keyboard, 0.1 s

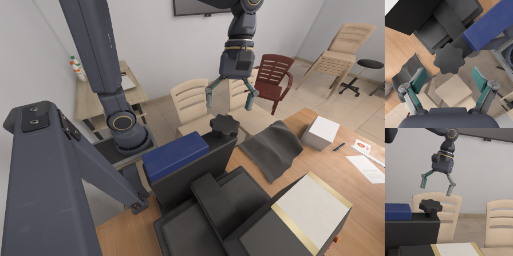R 100 227 289, -4 95 -32, -99 0 12, 96. Camera 1406, 0 73 68, 100 0 0

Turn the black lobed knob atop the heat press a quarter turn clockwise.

> r4 w1
